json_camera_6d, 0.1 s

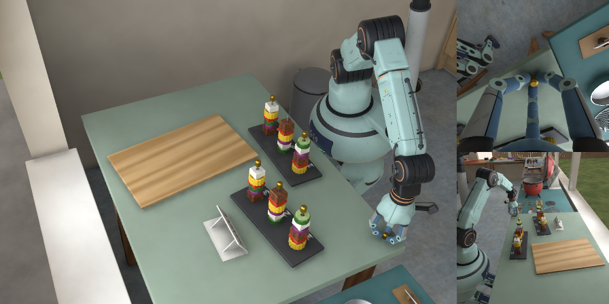R 427 221 1292, -2 72 69, -57 56 -60, 13, tips 0 -13 147, 14 8 147, -13 7 147. Base. Camera 1054, 2 -73 -69
{"arm": {"position": [0.427, 0.221, 1.292], "rotation": [0.822, 0.409, -0.396, -0.569, 0.560, -0.602], "gripper": 0.013, "thumb": [0.000, -0.013, 0.147], "index": [0.014, 0.008, 0.147], "middle": [-0.013, 0.007, 0.147]}, "base": [0.000, 0.000, 0.000]}

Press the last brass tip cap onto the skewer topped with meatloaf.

{"arm": {"position": [0.428, 0.221, 1.294], "rotation": [0.822, 0.409, -0.396, -0.569, 0.561, -0.602], "gripper": 0.000, "thumb": [0.000, -0.001, 0.139], "index": [-0.003, -0.002, 0.136], "middle": [0.003, -0.002, 0.136]}, "base": [0.000, 0.000, 0.000]}
